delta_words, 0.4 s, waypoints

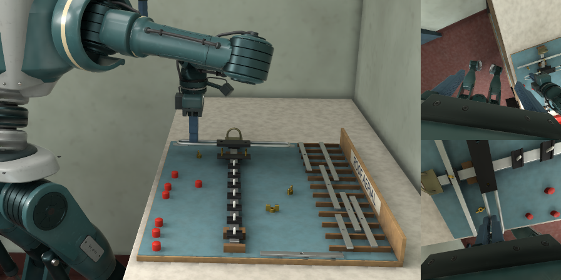R -41 485 1342, -1 100 1, -4 1 -100, 6. L -226 227 1535, 0 100 0, 82 0 -57, 110. Base. Camera 564, 0 34 94, 100 0 0

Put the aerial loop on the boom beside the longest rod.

R right 2 down 7 near 1 ccw 1 tipright 1 close 6 L right 0
